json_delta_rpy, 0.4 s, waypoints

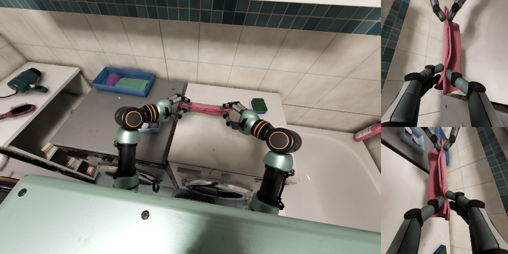R 495 -76 1049, 68 62 -38, 50 -2 87, 3, tips 0 -9 147, 12 10 148, -12 14 148. L 501 84 1049, 67 -63 -39, -49 2 -87, 3, tips 0 10 147, 12 -9 148, -12 -11 147. Base. Head 9 57. Camera 121 8 1487, 53 8 -84, 15 -99 0

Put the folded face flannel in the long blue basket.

{"right": {"position": {"x": 0.0, "y": 0.5, "z": 0.1}, "grip": 0.00, "thumb": {"thumb_x": 0.0, "thumb_y": 9.3, "thumb_z": -3.9}, "index": {"index_x": 0.0, "index_y": -8.8, "index_z": -3.7}, "middle": {"middle_x": 0.0, "middle_y": -7.5, "middle_z": -2.8}}, "left": {"position": {"x": 0.0, "y": 0.7, "z": 0.0}, "rotation": {"roll": -0.1, "pitch": 0.0, "yaw": 0.0}, "grip": 0.00, "thumb": {"thumb_x": 0.0, "thumb_y": -10.5, "thumb_z": -4.3}, "index": {"index_x": 0.0, "index_y": 8.1, "index_z": -3.0}, "middle": {"middle_x": 0.0, "middle_y": 5.3, "middle_z": -1.3}}, "base": {"forward": 0.1, "left": 46.2, "turn_left": -0.2}, "head": {"pan": -0.1, "tilt": 0.0}}
